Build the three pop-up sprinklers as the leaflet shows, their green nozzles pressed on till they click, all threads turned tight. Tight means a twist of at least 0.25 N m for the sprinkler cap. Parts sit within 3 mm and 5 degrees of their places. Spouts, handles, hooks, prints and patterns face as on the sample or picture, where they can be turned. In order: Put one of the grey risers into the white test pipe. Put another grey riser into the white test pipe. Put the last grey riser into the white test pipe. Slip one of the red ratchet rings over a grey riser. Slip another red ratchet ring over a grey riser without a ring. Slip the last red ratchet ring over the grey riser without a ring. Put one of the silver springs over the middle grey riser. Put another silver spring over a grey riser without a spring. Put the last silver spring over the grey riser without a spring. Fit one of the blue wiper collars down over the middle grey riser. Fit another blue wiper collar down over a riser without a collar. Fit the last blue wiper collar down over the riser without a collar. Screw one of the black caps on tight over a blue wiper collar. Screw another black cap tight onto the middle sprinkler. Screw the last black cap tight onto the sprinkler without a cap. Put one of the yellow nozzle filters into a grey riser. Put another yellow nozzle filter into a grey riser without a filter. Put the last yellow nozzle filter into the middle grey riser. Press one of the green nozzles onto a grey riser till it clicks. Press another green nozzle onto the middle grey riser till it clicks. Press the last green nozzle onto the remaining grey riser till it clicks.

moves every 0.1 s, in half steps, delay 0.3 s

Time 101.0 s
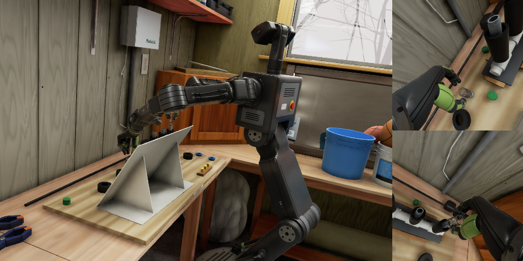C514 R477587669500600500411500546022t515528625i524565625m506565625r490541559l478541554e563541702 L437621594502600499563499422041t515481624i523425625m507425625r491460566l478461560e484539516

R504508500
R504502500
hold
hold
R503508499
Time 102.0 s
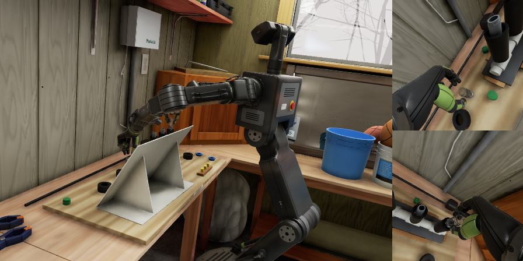C514 R477593669500600500411500546022t515528624i524565625m506565626r490541559l478541554e564544701 L437621594502600499563499422041t515481624i523425625m507425625r491460566l478461560e484539516

R503516499r500500501
R503508499t500503499m500498499
Rt500501500i500499500m500499500r501500500
Rt500499500i500501500m500501500r500500499
Rt500497500i500504500m500503500
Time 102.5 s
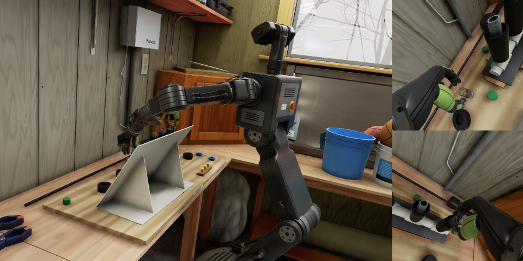C514 R477600669500600501411499546022t515528624i524565625m506565626r490542560l478541554e564547701 L437621594502600500563499422041t515481624i523425625m507425625r491460566l478461560e485539516

Rt500495500i500506500m500505500
Rm500506500r500500502l500500502
Rm500504500r500499505
hold
Rr500499503l500500502
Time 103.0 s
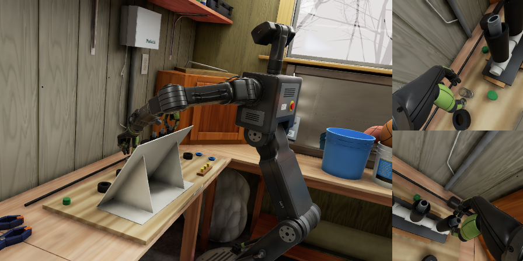C514 R477600669500600501411499546031t515524624i524570626m506569626r490541559l478541554e564547701 L437621594502600499563499422041t515481624i523425625m507425625r491460566l478461560e485539516

Rr500500502
Rr500500502l500500502
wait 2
Rl501499501 L502506501501498503500
L500514500
L503522499
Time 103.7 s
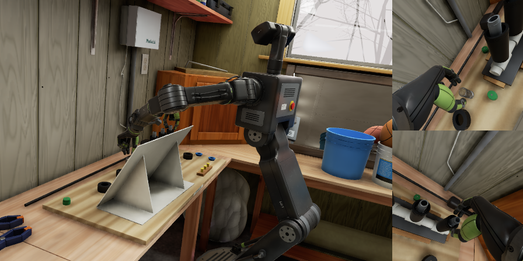C514 R477600669500600501411499546035t515522624i524572626m506572626r490540566l478540558e564547701 L437621594502600499563499422041t515481624i523425625m507425625r491460566l478461560e485539516

Rl500499501 L503526499
L502528501
L502526501
L503520499
L503512499e496502507
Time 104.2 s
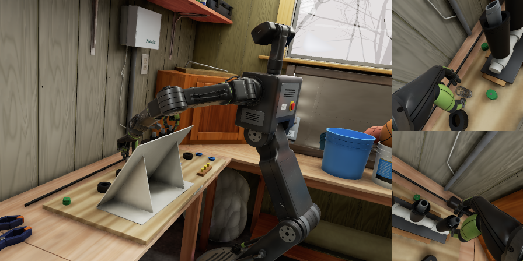C514 R477600669500600501411499546035t515522624i524572626m506572626r490540566l479539559e564547701 L437627594501600500564500423041t515481624i523425625m507425625r491460566l478461560e484541517

L504504502e493496510
Le498500504
hold
Lt500493500i500505500m500506500
L503498499t500489500i500511500m500512500
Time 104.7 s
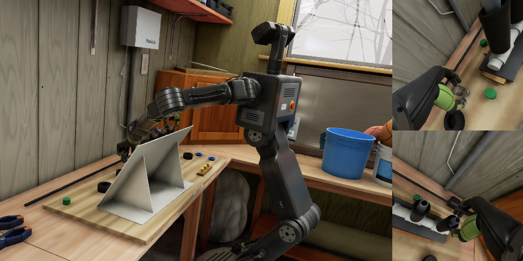C514 R477600669500600501411499546035t515522624i524572626m506572626r490540566l478539560e564547701 L437632595501600500564500423041t515481624i523425625m507425625r491460566l478461560e483542519

Lt500493500i500511500
Lt500496499i500501500m500502499l501500499
Lt501494499i500500499m499501499r500500497l501500497
Lt501493499i500501500
Lt500495499m500503499r500500497l500500497
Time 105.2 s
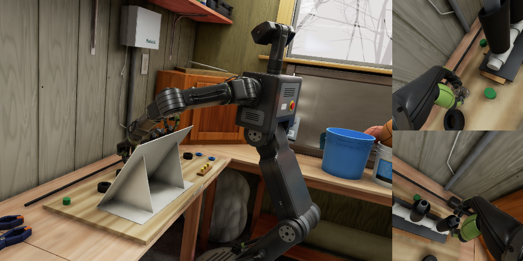C514 R477600669500600501411499546035t515522624i524572626m506572626r490540566l478539560e564547701 L437632594501600500564500423024t515473624i523435625m507435626r491460566l478461560e483543519

Li500502500r500500497
Li500503499m500504499l500499498
Lr499499498
Ll500499499
R504494502 L502492501
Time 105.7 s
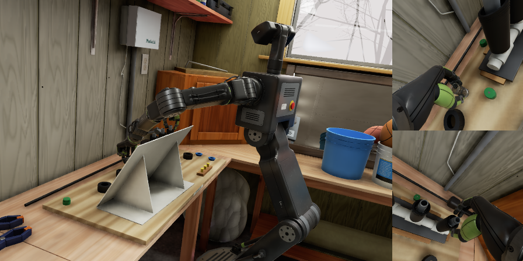C514 R477600669500600501411499546035t515522624i524572626m506572626r490540566l478539560e564547701 L437632594501600500564500423022t515471624i524434625m506434625r491460561l479461556e483543519

R505472503 L504474502t500495499i499501500r500499499l500499499
R512446508 L505450503500498500500
R534436526 L510426507500494500500
R559438547 L514408516500492500500
R577446561e569468559 L522404524500492500500
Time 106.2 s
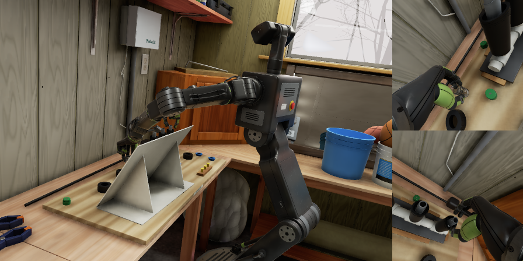C514 R478596669499600501411499546035t515522624i524572626m506572626r490540566l478539560e564546701 L437628595501600500564500423022t515471624i523434625m506435625r490459560l478459554e483542518

R579458562 L529408532500492500500
R567478554 L536416540500490500500
R549494540 L541422547500490500500e486486520
R528502521 L545430554500490500500e480484526
L548436557500490500500
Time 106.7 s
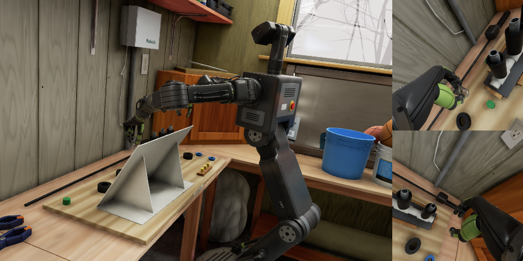C514 R494582682499600501412499547035t515522624i524572626m506572626r490540566l478539560e578538714 L442605601500600500569500428022t515471624i523434625m506435625r490459559l478459554e485537514

R502500501 L554446563498492499500
L557454564498492499500
L550474556500494500500
L537490543500496500500t499495499m500502499
L522498524500498500500
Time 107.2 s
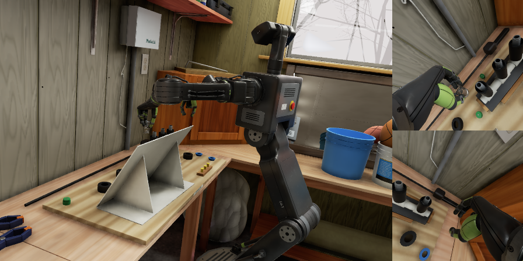C514 R499583686499600501411499546035t515522624i524572626m506572626r490540566l478539560e586538717 L454588616500600500576499435022t515471624i523434625m506435625r490459559l478459554e480534522

hold
hold
hold
L503498499
R502498501
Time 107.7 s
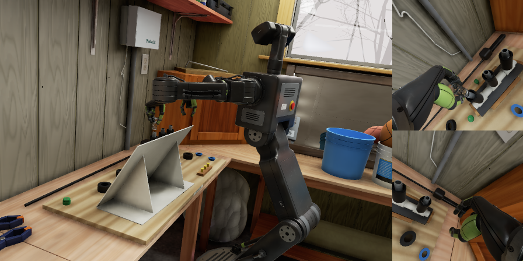C514 R499583687500600501411499546035t515522624i524572626m506572626r490540566l478539560e586538717 L461586624500600500578500437022t514471624i523434625m506434625r490459559l478459554e476534531

L504500500
L504502500
L505506498
L504508500
L504508500
L504508500
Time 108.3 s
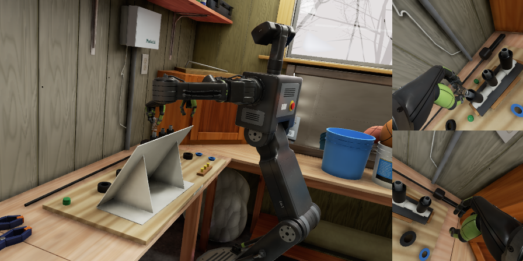C514 R499583687500600501411499546035t515522624i524572626m506572626r490540566l478539560e585538717 L461587624500600500577500437022t514471624i523434625m506434625r490459559l478459554e476534531

L502510501
L502510501
L503508499
L503506499
hold
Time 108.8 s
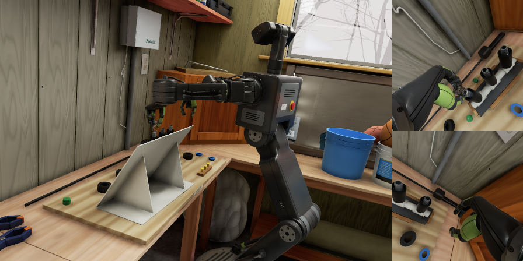C514 R499583686499600501411499546035t515522624i524572626m506572626r490540566l478539560e585538717 L461590624500600500577499437022t514471624i523434625m506434625r490459559l478459554e476535531

hold
hold
L503508499
L503518499
L502528501
L504530502
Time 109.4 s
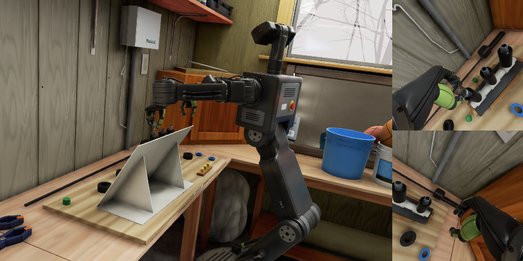C514 R499583686500600501411499546035t515522624i524572626m506572626r490540566l478539560e585538717 L461591623500600500577499437022t514471624i523434625m506434625r490459559l478459554e476536531

L504530502
L502524501
L503516499
L503506499t500497500m500502500
L503502499t500499500i500501500m500501500
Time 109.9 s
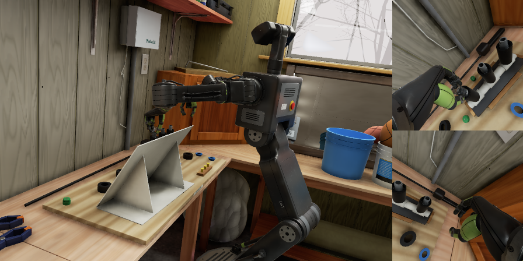C514 R499583687500600501411499546035t515522624i524572626m506572626r490540566l478539560e585538717 L461599624500600500577499437022t514471624i523434625m506434625r490459559l478459554e476539532

Lt500501500i500499500m500499500
Lt500503500i500496500m500497500
Lt500504500i500495500m500495500
Lt500504500i500497500
Lt501503500r500500502l500501502
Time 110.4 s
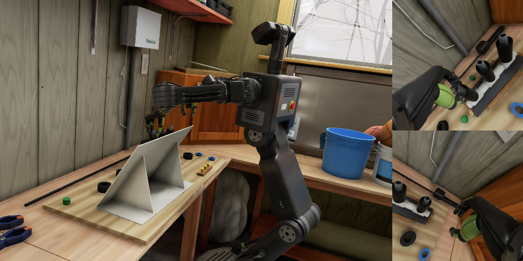C514 R499583686499600501411499546035t515522624i524572626m506572626r490540566l478539560e585538717 L461602623500600500577499437023t514472624i523434625m506434625r490459559l478459554e476540532

Lt501502500i500499500l500502503
Ll500501502
Lt500501500r500500502l500500502
Lt500501500l501500502
Lr500500502
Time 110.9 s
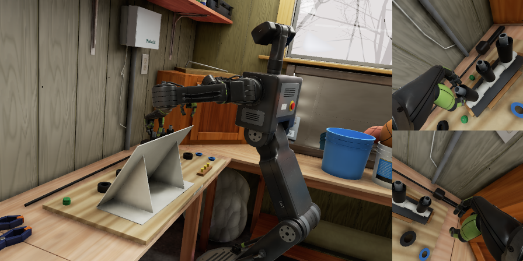C514 R499583687500600501411499546035t515522624i524572626m506572626r490540566l478539560e585538717 L461602623500600500577499437033t515476624i523429625m506429625r490459561l478460555e476540532

Lr500500502l500500502
R504496502 L504494500t500506500i500494500m500494500r500500502l500500502
R502488501500492500500 L505472503t500508500i500493500m500492500e496482503
R502480501500484500500 L514452507500498500500r500501501e495480506
R504472502499476502500 L544454524500496500500r500501501e488490528
R504468500499468502500 L578470541500496500500e481498555
R504466502500464500500 L593482551500496500500e480506577
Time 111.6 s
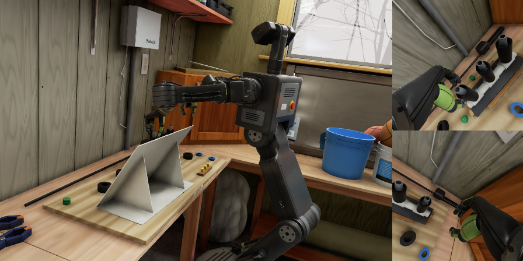C514 R499582687500600501410499544035t515522624i524572626m506572626r490540566l478539560e586538718 L461600624500600500577499437043t515482624i523424625m506424625r490459565l478461559e476539532

R504468502500464500500 L596490550500494500500
R502468501500466500500 L594496549500494500500
R503468499500466500500 L594500549498494499500
R503466499499464502500 L594504549498494499500e501518614
R503466499499464502500 L597508548500494500500e508518614
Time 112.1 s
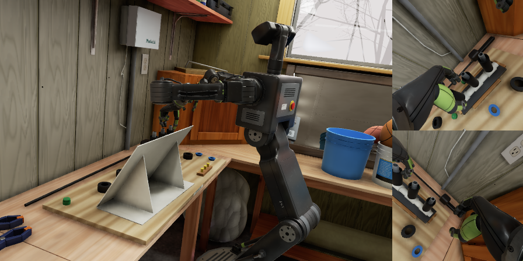C514 R499574687499600501401499517035t515522624i524572626m506572626r490540566l478539560e590534720 L480592634500600500580500440049t515485624i523422625m506421625r490460566l478461560e472539547

R503468499500466500500 L595514547500496500500e522524614
R503470499500468500500 L592520548500496500500e531532609
R503476499500472500500 L589528546500494500500e541534605
R503484499500480500500 L590534545500494500500e546524601
R501492498500490500500 L586542543500494500500e549514594
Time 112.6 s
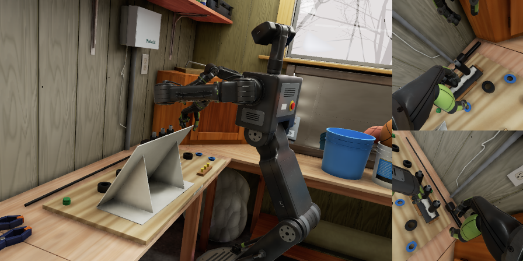C514 R499566687499600500401499484035t515522624i524572626m506572626r490540566l478539560e592532720 L505594647500600499583499444049t515485624i523422625m506421625r490460566l478461560e473544577

L581552540e556524581
R502498496 L572562536501496498500e558540563
R502498496 L563572531501494498500e557548546
L547584523500494500500e553556529
L534588517500496500500e549576504
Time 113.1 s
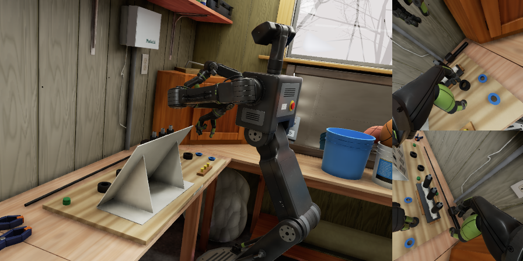C514 R499563687499600500405499469035t515522624i524572626m506572626r490540566l478539560e591531720 L528605660500600499586499449049t515485624i523422625m506421625r490460566l478461560e487552604

L520580510501496498500e540584482
L507562504e530570475
L501534498502498501500e516540481
L499510497
hold
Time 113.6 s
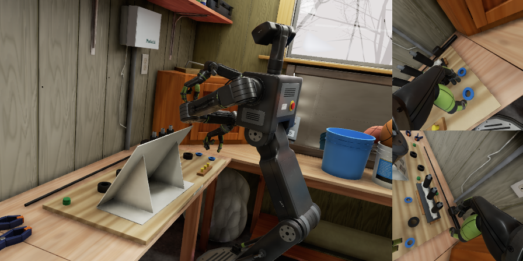C514 R499563687499600500405499469035t515522624i524572626m506572626r490540566l478539560e591531720 L540627666501600498588498453049t515485624i523422625m506421625r490460566l478461560e501569610

hold
hold
hold
R500498496 L498498495
R499498493 L496498494
L498498495
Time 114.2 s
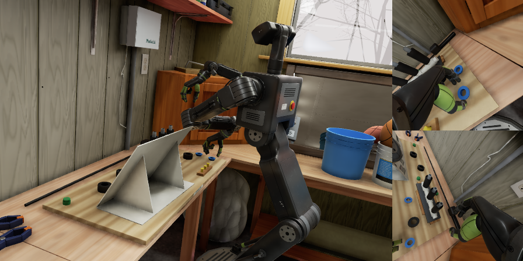C514 R499563687499600500405499469035t515522624i524572626m506572626r490540566l478539560e591531720 L540632667501600499589499454049t515485624i523422625m506421625r490460566l478461560e503574607

hold
hold
L501504498
L501512498
L502518496
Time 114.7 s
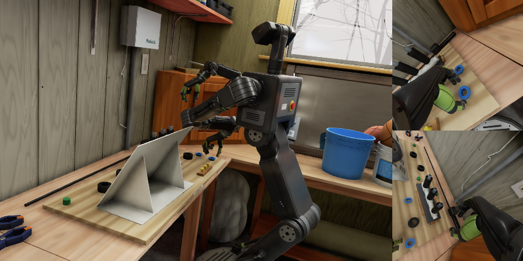C514 R499563687499600500405499469035t515522624i524572626m506572626r490540566l478539560e591531720 L540632666501600499589499454049t515485624i523422625m506421625r490460566l478461560e503574607

L502520496
L501518498
L500514500
L501506498
hold
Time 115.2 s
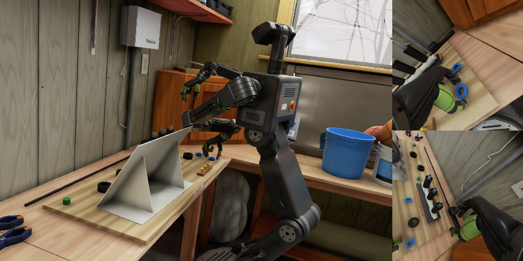C514 R499563687499600500405499469035t515522624i524572626m506572626r490540566l478539560e591531720 L540637666501600499589499454049t515485624i523422625m506421625r490460566l478461560e504576606

Lt500493500i500506500m500506500
Lt500497500i500501500m500501500
Lt501493499i500503499m500503499r500500499l501500499
Lt500496500i500505500m500505500r500500501l501500500
Li500504500m500505500
